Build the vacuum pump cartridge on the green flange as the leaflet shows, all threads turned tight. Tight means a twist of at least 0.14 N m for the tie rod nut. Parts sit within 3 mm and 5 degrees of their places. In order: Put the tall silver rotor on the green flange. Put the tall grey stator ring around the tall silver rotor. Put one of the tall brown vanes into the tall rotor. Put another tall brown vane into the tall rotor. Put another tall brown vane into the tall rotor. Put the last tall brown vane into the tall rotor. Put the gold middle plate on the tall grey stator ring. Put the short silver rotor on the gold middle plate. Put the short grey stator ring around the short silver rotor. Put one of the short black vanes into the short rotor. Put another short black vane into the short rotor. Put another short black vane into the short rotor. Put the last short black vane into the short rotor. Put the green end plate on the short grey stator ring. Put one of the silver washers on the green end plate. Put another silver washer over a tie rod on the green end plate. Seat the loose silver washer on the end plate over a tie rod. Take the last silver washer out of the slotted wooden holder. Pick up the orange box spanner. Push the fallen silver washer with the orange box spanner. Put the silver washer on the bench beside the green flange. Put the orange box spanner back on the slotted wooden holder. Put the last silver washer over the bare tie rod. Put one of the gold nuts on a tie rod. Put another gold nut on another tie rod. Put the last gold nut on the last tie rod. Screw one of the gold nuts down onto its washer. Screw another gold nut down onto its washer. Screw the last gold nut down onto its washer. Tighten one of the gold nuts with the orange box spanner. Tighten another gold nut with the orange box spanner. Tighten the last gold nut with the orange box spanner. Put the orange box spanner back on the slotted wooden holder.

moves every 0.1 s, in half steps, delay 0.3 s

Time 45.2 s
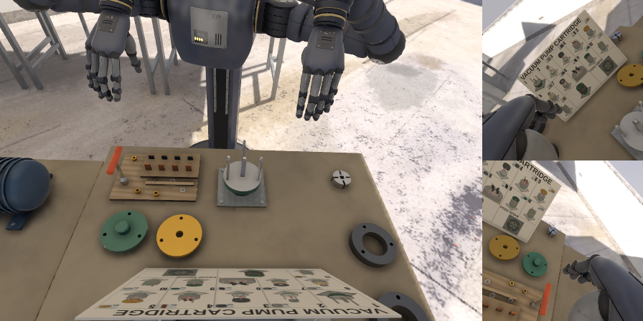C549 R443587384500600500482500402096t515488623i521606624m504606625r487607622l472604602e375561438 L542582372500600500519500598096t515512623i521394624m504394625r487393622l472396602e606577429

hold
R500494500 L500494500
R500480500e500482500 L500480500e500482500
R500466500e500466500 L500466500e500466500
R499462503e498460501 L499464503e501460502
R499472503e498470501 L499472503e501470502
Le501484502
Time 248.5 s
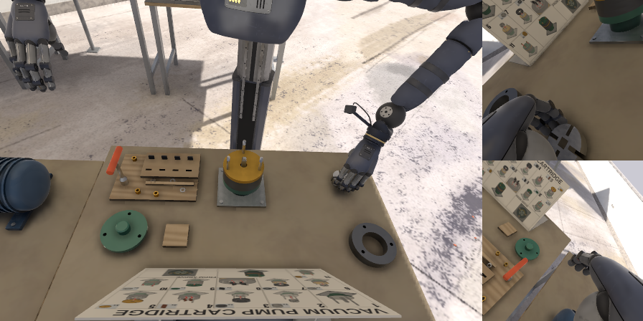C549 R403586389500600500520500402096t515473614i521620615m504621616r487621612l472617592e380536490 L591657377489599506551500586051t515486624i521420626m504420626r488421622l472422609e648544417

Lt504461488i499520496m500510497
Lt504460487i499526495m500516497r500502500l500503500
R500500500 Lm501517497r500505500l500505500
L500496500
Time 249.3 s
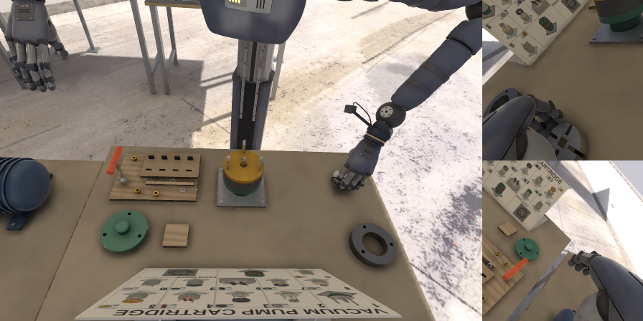C549 R403586389500600500520500402096t515473614i521620615m504621616r487621612l472617592e380536490 L591657377489599506551500586048t515482624i521420625m504419626r488426622l472425609e648544417

L498474501t503465489i499523495
L500466500m500514497r500501500
L497454499t502466490i499522496
L493442500t501467490r500499500
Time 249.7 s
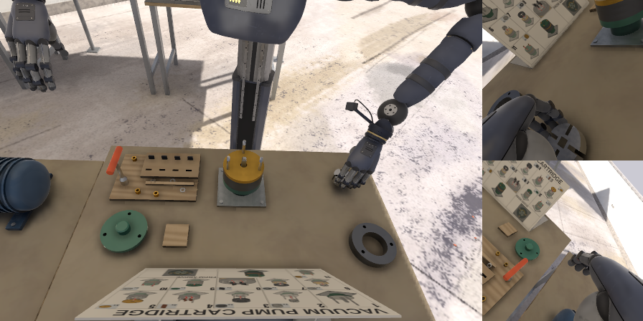C549 R403586389500600500520500402096t515473614i521620615m504621616r487621612l472617592e380536490 L591652377489599506551500586048t516483624i521420625m504419626r487428621l472425609e649542422

L486432500i500521496
L475422495t501468491r500501500
L459414494r501503499
L441416492500502500500
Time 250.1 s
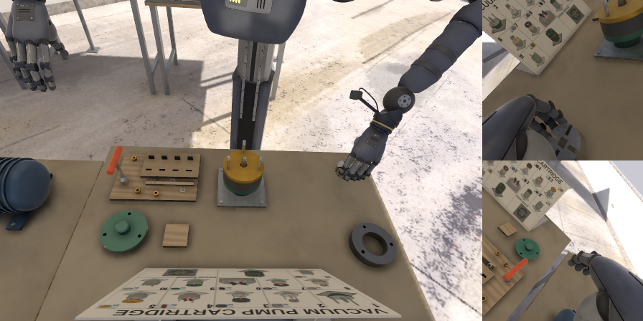C549 R403586389500600500520500402096t515473614i521620615m504621616r487621612l472617592e380536490 L589639377489599507551500586048t515483624i522420625m503419626r487427622l472425609e650536428

L424424488
L412438477
L408452456498502501500
L400466449
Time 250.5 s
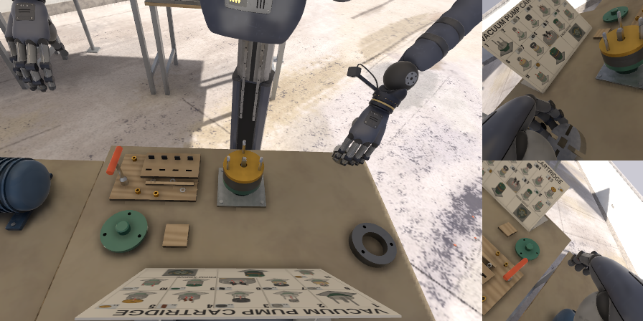C549 R403586389500600500520500402096t515473614i521620615m504621616r487621612l472617592e380536490 L577624376490599507552499585048t515483624i522420625m503419626r488428621l472425609e650529428

L388476460
L379480475t501469491i498519496m501513497r500502500
L375482491500502500500
L382482505
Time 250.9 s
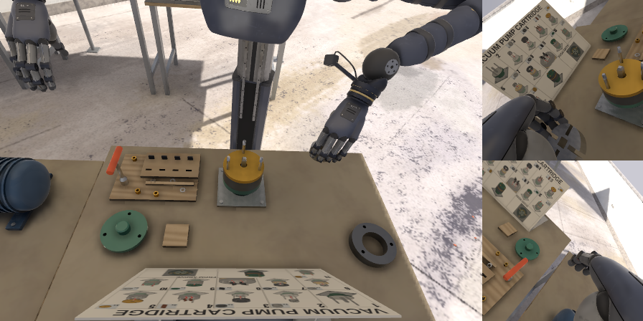C549 R403586389500600500520500402096t515473614i521620615m504621616r487621612l472617592e380536490 L551616366489599507553500585048t515483624i522420625m503419626r488428621l472425609e646546411

L393482517t502468491i499520496r500501500e414570413
L407488520t502467490i499521496e415556427
L421498515e420548443
L438512508498502501500e436540463
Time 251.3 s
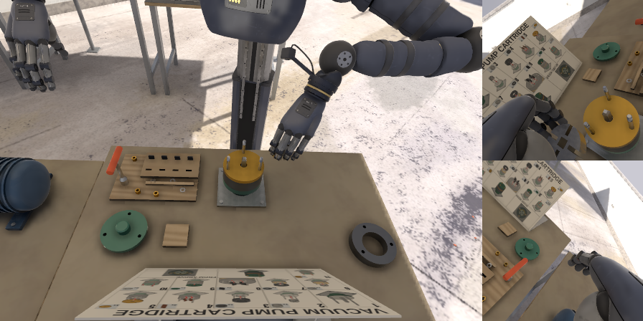C549 R403586389500600500520500402096t515473614i521620615m504621616r487621612l472617592e380536490 L526612368490599507554499584048t515483624i521421625m504419626r487428621l472425609e629565390

L455524501e453532481
L473530499e474524494
L488530501
L498520501
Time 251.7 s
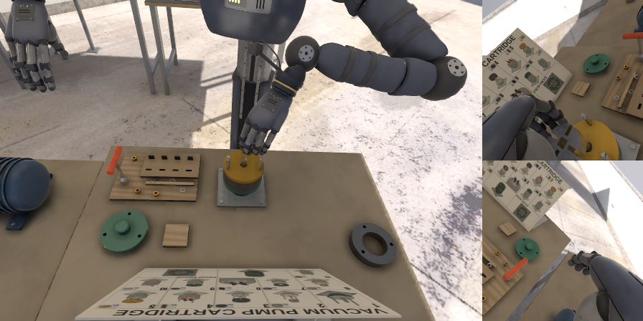C549 R403586389500600500520500402096t515473614i521620615m504621616r487621612l472617592e380536490 L514616369490599507554500584048t515483624i521421625m504419626r487428622l472425609e614574381

hold
hold
L500498500
hold
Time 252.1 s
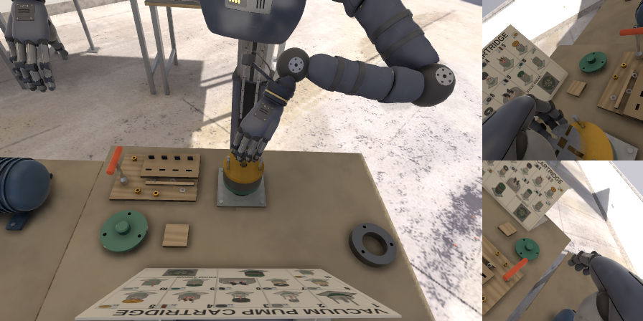C549 R403586389500600500520500402096t515473614i521620615m504621616r487621612l472617592e380536490 L513620369489599507554500584048t515483624i521421625m504419626r487428622l472425609e613577381

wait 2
L500504500499502498500
L497510499498502497500
L496510501
L498508501
L500506500
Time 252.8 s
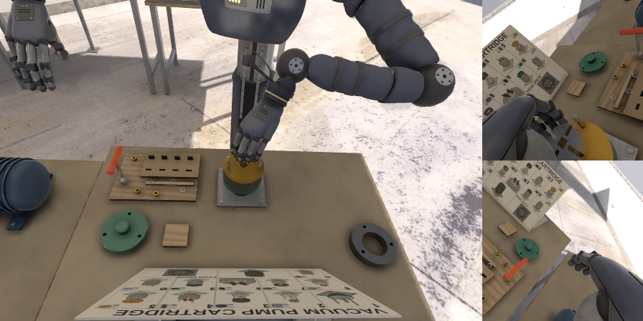C549 R403586389500600500520500402096t515473614i521620615m504621616r487621612l472617592e380536490 L513621368490599506555500583048t515483624i521421625m504419626r487428622l472425609e612578381

L503504501
L501504502
L500506500
L500506500
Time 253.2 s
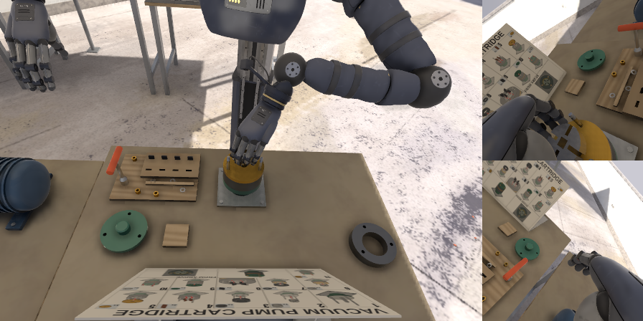C549 R403586389500600500520500402096t515473614i521620615m504621616r487621612l472617592e380536490 L513623368491599506555500583048t515483624i521421625m504419626r487428622l472425609e612579382

L500506500
hold
hold
hold
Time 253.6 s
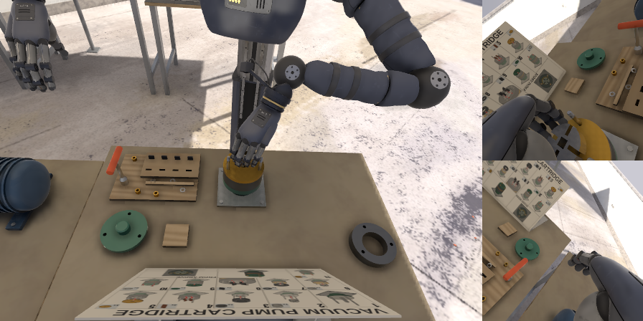C549 R403586389500600500520500402096t515473614i521620615m504621616r487621612l472617592e380536490 L513625368491599506555500583048t515483624i522421625m504419626r487428622l472425609e612579382

L501512502
L501524502
L500524500
L501518502
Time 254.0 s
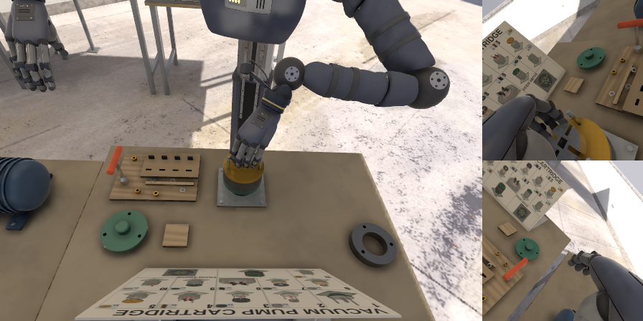C549 R403586389500600500520500402096t515473614i521620615m504621616r487621612l472617592e380536490 L513627368491599506555500583048t515483624i522420625m504419626r487428622l472425609e612580383

hold
hold
hold
L500500500t500483497i499511499m501507499r501500500
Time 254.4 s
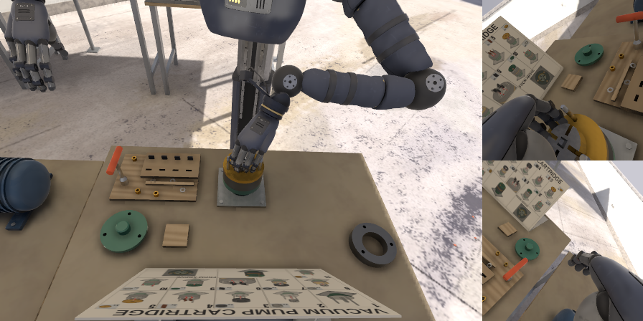C549 R403586389500600500520500402096t515473614i521620615m504621616r487621612l472617592e380536490 L512631368491599506555500583048t515483624i522420625m504419626r487428622l472425609e612581384

Lt501500500i500501500m500501500r500501500
L501498502t500501500i500498500m500498500r500498500l500498500
L501498502t500502500i500497500m500497500r500497500l500497500
L500496500t500503500i500497500m500496500r500495500l500495500
L500494500t500510500i500493500m500493500r500488500l500489500
L500486500t500510500i500493500r500487500l501490500
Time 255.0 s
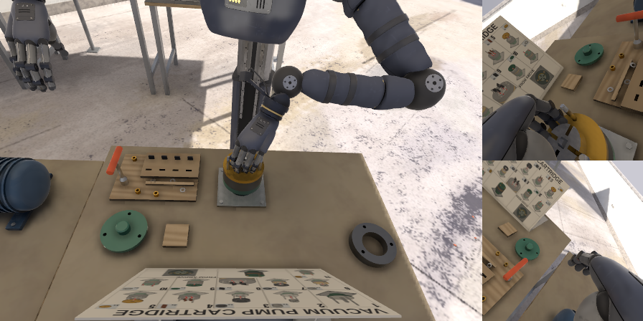C549 R403586389500600500520500402096t515473614i521620615m504621616r487621612l472617592e380536490 L513631368491599506555500583053t515485624i522418626m504417626r487426622l472423609e612581384

L500478500t500506500i499497500m500498500
L500466500m500501500
L502458499l500499500e499478484
L502454499i500501500m500501499l499498500
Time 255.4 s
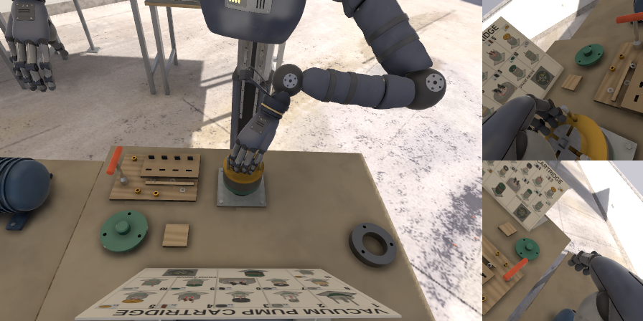C549 R403586389500600500520500402096t515473614i521620615m504621616r487621612l472617592e380536490 L512628368491599506555500583069t515495624i521411626m504410626r487413622l473412609e612581383

L500458500
L498474501
hold
hold
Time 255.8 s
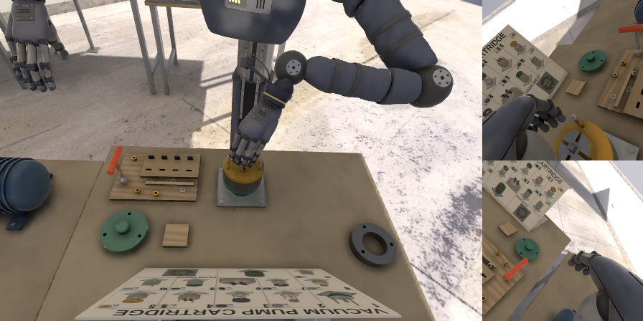C549 R403586389500600500520500402096t515473614i521620615m504621616r487621612l472617592e380536490 L513619368491599506555500583068t515495624i521412626m504412625r487412622l472410609e612576380

hold
L519506492500498500500t500509500i500491500m500491500r500491500l500492497
L538514481499496498500t500517499i500483499m500483500r500483500l500489495
L557520473499492498500t500523494i500477494m500478496r500476496l500480489
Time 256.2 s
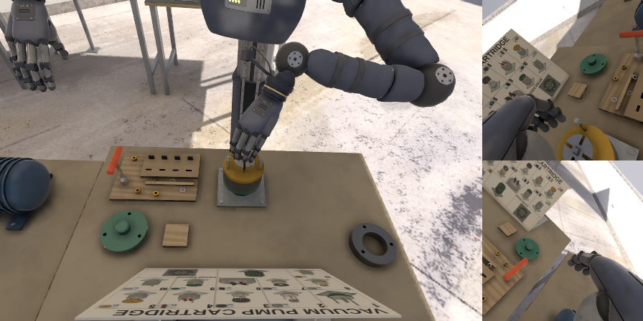C549 R403586389500600500520500402096t515473614i521620615m504621616r487621612l472617592e380536490 L512617368491599506555500583068t515495624i521412626m504412625r487412622l472410609e612576380

L568526468499490498500t500520492i500481491m501479492r500478491l500480487
L581530459499490498500t501516491i500486492m501486493
L591534455499488496500t501510494i500487492m500489494r500491494e561458543
L594536453499488496500i500494495r500495497l499495495
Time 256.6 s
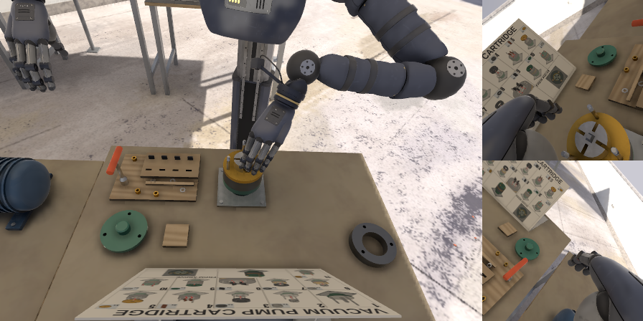C549 R403586389500600500520500402096t515473614i521620615m504621616r487621612l472617592e380536490 L526622362492600505550500587096t515521618i521387621m504386620r487384616l472388597e622573386

L596538452498488497500t500502498
L598538453498486497500t499501498l499497497
L598536453498486497500t499500499
L597536451499486496500
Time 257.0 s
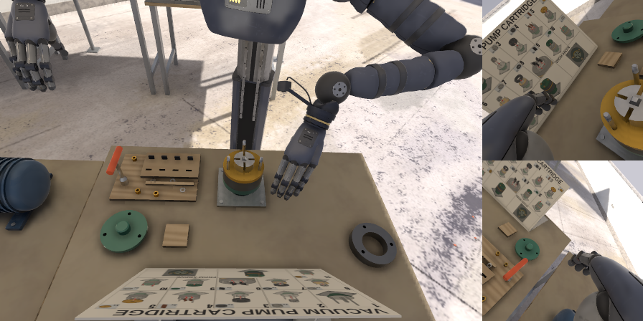C549 R403586389500600500520500402096t515473614i521620615m504621616r487621612l472617592e380536490 L544629353494600503543500590096t516528614i521379614m504378616r487378612l472383593e634564396

L597538451499486496500
R500500500 L596536452498486497500
L596536452498488497500
L592534454499488496500
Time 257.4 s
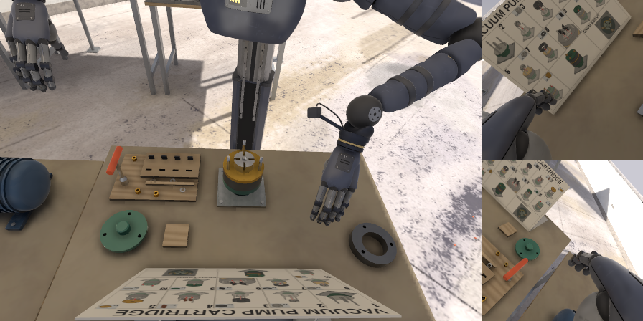C549 R403586389500600500520500402096t515473614i521620615m504621616r487621612l472617592e380536490 L569639341497600502532499595096t515528613i521379614m504378615r487378612l472382592e640558403

L586532459501488497500
L575528464499490498500
L560524471498492497500e497496492
L543518478501494497500e497498492
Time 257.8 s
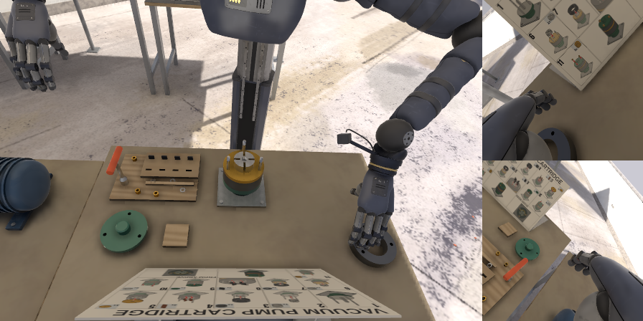C549 R403586389500600500520500402096t515473614i521620615m504621616r487621612l472617592e380536490 L589646331499600502523499597096t515528613i521379614m504378615r487378612l472382592e642556405

L529510483499496498500
L516506492
L505500497500498500500
hold
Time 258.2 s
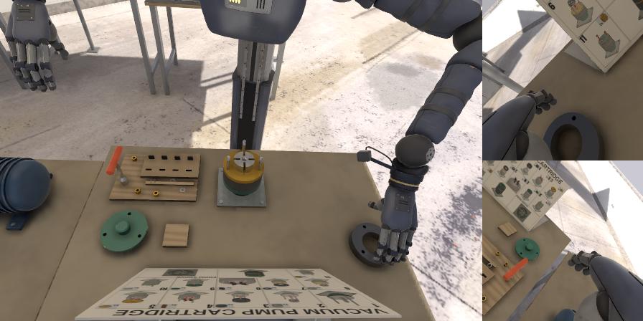C549 R403586389500600500520500402096t515473614i521620615m504621616r487621612l472617592e380536490 L597650327500600501520499598096t515528613i521379614m504378615r487378612l472382592e641556404

L498500501
hold
hold
hold
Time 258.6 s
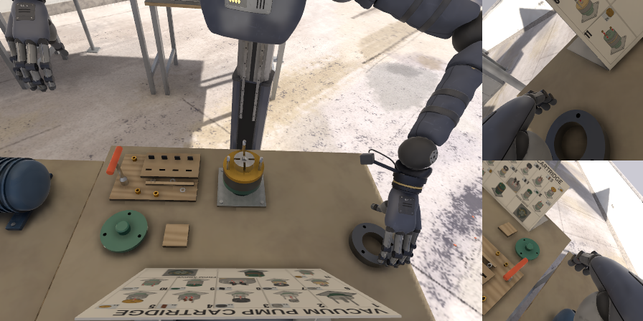C549 R403586389500600500520500402096t515473614i521620615m504621616r487621612l472617592e380536490 L598650326500600501519499598096t515528613i521379614m504378615r487378612l472382592e641556404

L500514500
L497528499
L497536499
L500536500
L500532500
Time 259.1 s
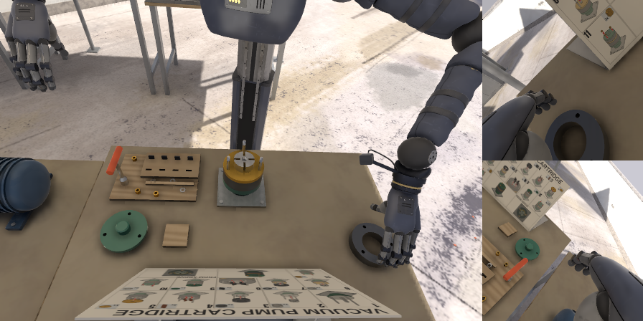C549 R403586389500600500520500402096t515473614i521620615m504621616r487621612l472617592e380536490 L598652326500600501519499598096t515528613i521379614m504378615r487378612l471382592e640558403

L500524500
L500512500
hold
hold
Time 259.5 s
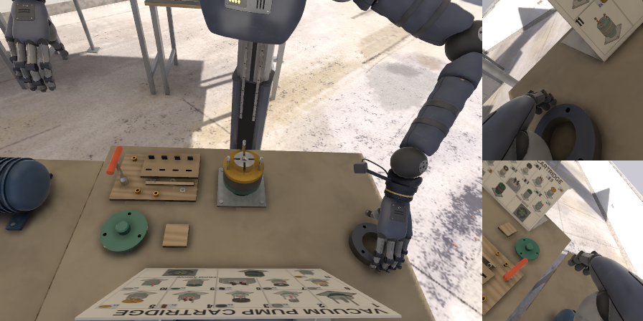C549 R403586389500600500520500402096t515473614i521620615m504621616r487621612l472617592e380536490 L597659326500600501519499598096t515528613i521379614m504378615r487378612l471382591e638562402

Lt500499501i500503503m500504503r500504503l500505504
Lt500498502i500504503m500505504r500505504l500505505
Li500505504m500505504r500505504l500505505
Lt500497502i500505504m500506504r500506504l500507505
Lt500497502i500501500m500501500r500506504l500506504
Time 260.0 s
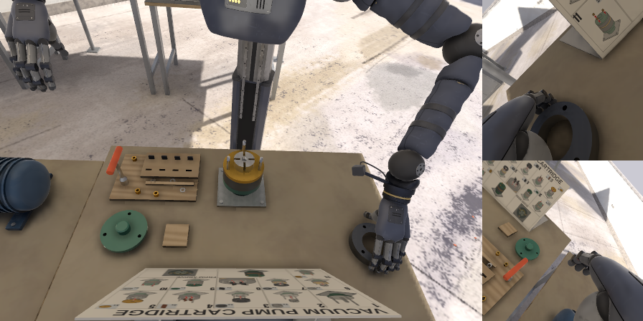C549 R403586389500600500520500402096t515473614i521620615m504621616r487621612l472617592e380536490 L597660326500600501519499598096t515528614i521380615m504380617r487380613l472386595e638563402

Lt500496502i500500499r500506503l500508505
Lt500496502r500506503l500505503
Lt500495503r500501500l500505503
Li500499500r500501500l500501500
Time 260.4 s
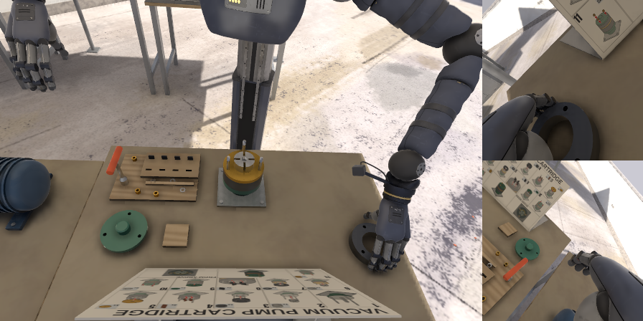C549 R403586389500600500520500402096t515473614i521620615m504621616r487621612l472617592e380536490 L597660326500600501519499598096t515523617i521383617m504383619r487387619l472397603e638563402

Lt500497502
Lt500494503l500498499
Ll500494497
L501500502t500495502r500501500
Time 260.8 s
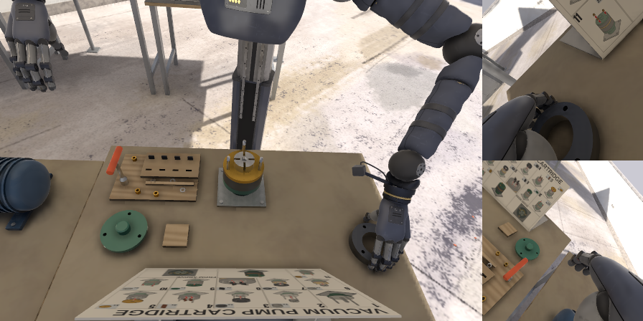C549 R403586389500600500520500402096t515473614i521620615m504621616r487621612l472617592e380536490 L597660326500600501519499598096t515519620i521382617m504383619r487388619l472399604e638563402

Lt500495502r500501500
hold
Lt500497501r501500500
Lt500494502i500505503m500502501l500497498
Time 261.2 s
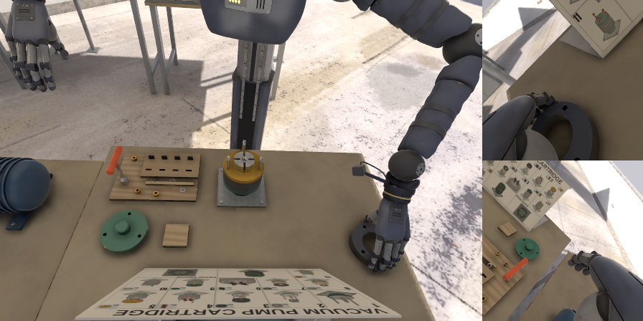C549 R403586389500600500520500402096t515473614i521620615m504621616r487621612l472617592e380536490 L597660326500600501519499598096t515513623i521382617m504382619r487387618l472394601e638563402

Lt500477504i500513505m500507502r500503501
Lt501461503i499521507m500512503r500506502
Lt501457501i499522506m500513502r500507502
Lm501514502r500508502
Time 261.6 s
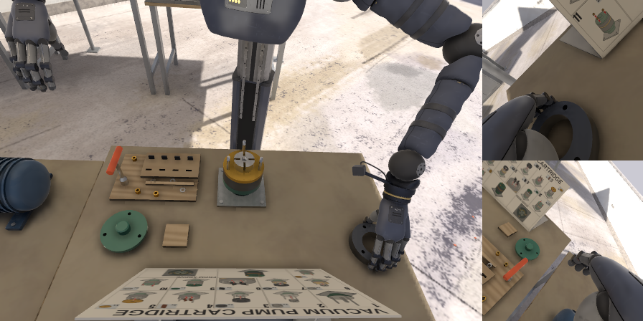C549 R403586389500600500520500402096t515473614i521620615m504621616r487621612l472617592e380536490 L597660326500600501519499598096t515509624i521383618m504383619r488387618l472391599e638563402

Lt499462500i499521506
hold
hold
hold
hold
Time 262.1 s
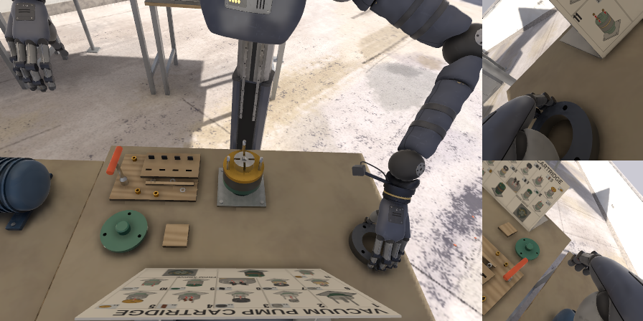C549 R403586389500600500520500402096t515473614i521620615m504621616r487621612l472617592e380536490 L597660326500600501519499598096t516505625i521386618m504384619r487389618l472391599e638563402

hold
hold
L500498500
hold
Lt498462501i499519506m501513503r501507502
hold
hold
hold
Lt497462500
hold
hold
hold
L500496500
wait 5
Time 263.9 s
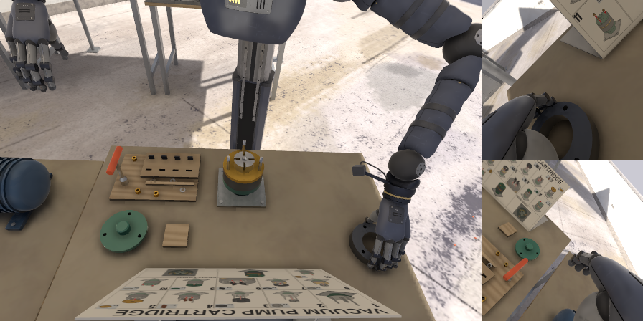C549 R403586389500600500520500402096t515473614i521620615m504621616r487621612l472617592e380536490 L597660326500600501519499598096t515505624i521386619m504385619r487389618l472391599e638563402

hold
L500494500
Li499518505m502513502r501508503
L498492501
L498490501
L498488501i499517505r500509503
L498486501
L498484501
L498482501
L498482501
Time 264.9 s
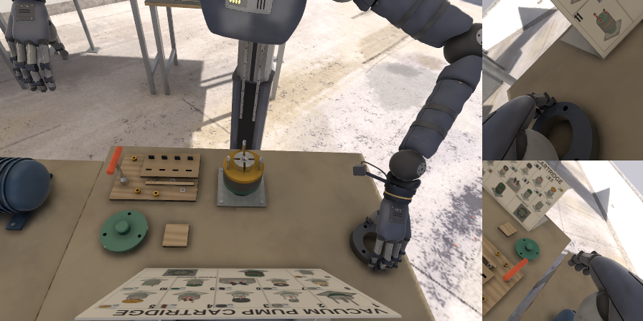C549 R403586389500600500520500402096t515473614i521620615m504621616r487621612l472617592e380536490 L598660326500600501519499598096t515505624i522386619m504385619r487389619l472391599e639562402

L498482501
L498478501
hold
hold
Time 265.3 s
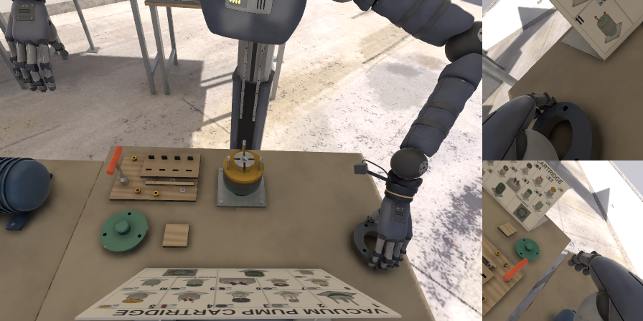C549 R403586389500600500520500402096t515473614i521620615m504621616r487621612l472617592e380536490 L597658326500600502519499598096t515505624i522386619m504385619r487389619l472391599e639561403

hold
hold
hold
Lt499461501i498516505m501513503r501509503
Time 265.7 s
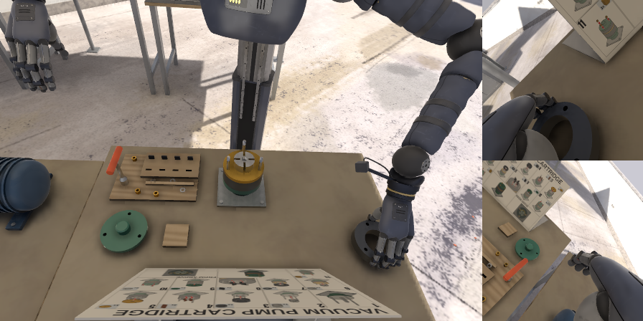C549 R403586389500600500520500402096t515473614i521620615m504621616r487621612l472617592e380536490 L597656326500600502519499598096t515505624i522386619m504385619r487389619l472391599e639560403

L499490503
hold
Lr501507502
hold
L498490501
hold
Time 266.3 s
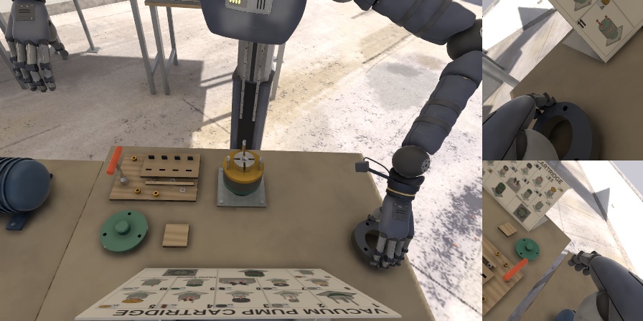C549 R403586389500600500520500402096t515473614i521620615m504621616r487621612l472617592e380536490 L597656326500600502519499598096t515505624i521386619m504385620r487389619l472391599e639560403

L498486501
L498482501499502498500
L499476503
L498472504
L497468502
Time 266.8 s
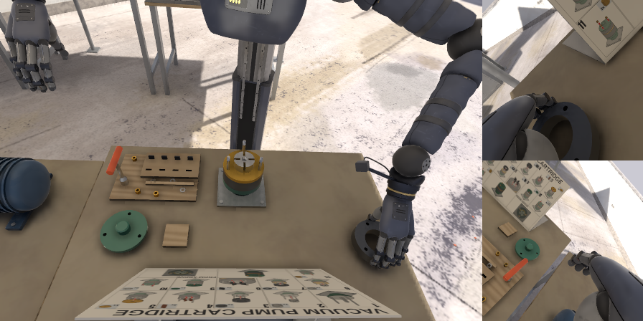C549 R403586389500600500520500402096t515473614i521620615m504621616r487621612l472617592e380536490 L597655326500600501519499598096t515505624i521386619m504385620r487388619l472391599e640560403

L497466502497502499500
L497462502
L493458504t500462501i498516505m501514502
L493456504500502500500
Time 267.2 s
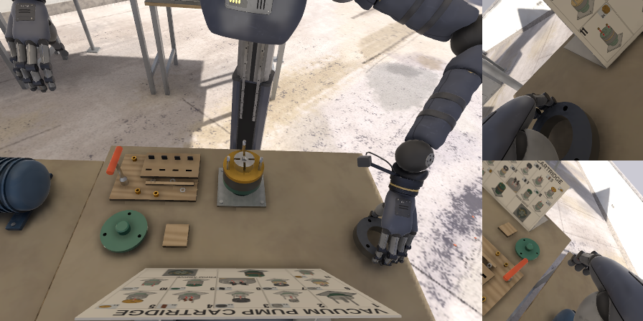C549 R403586389500600500520500402096t515473614i521620615m504621616r487621612l472617592e380536490 L597651326500600501520499598096t515505624i521386619m504385620r487388619l472391599e641557404

L492456506
L487454506500502500500
L488454508499502498500
L484454508497504499500
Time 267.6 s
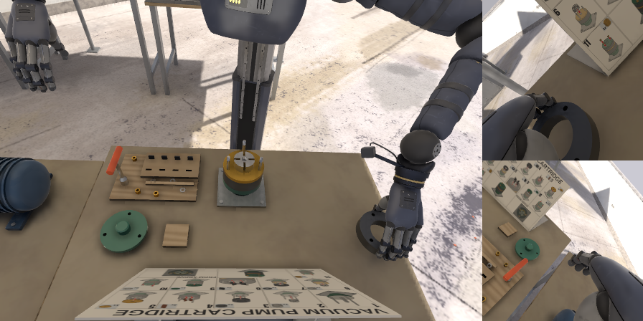C549 R403586389500600500520500402096t515473614i521620615m504621616r487621612l472617592e380536490 L596643327500600501521499598096t516505624i521386619m504385620r487389619l472391599e643553406

L482456512
L477456513500502500500
L476456514500502500500
L470456516499504498500
